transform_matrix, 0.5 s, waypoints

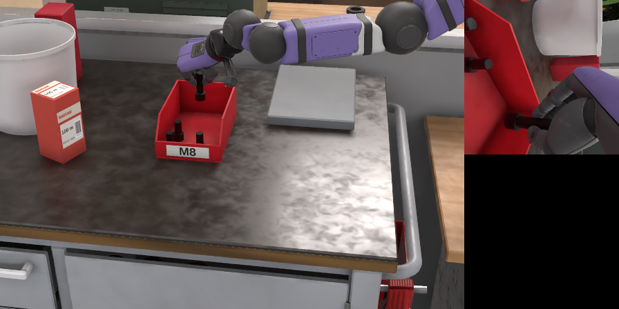R 713 -16 1085, -1 -63 -78, 100 -2 0, 9, tips 16 37 122, 21 62 123, 4 60 123, -12 56 120, -28 58 107. Base. Camera 416 1378 1735, 14 -85 -51, -99 -16 -1
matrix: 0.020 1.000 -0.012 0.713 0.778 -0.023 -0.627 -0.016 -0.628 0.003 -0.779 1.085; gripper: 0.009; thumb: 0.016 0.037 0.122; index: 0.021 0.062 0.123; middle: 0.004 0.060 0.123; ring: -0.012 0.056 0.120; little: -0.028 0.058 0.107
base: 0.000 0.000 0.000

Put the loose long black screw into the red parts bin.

matrix: 0.027 0.999 -0.018 0.713 0.778 -0.032 -0.627 -0.018 -0.628 0.003 -0.779 1.067; gripper: 0.000; thumb: 0.017 0.051 0.116; index: 0.021 0.053 0.121; middle: 0.004 0.054 0.121
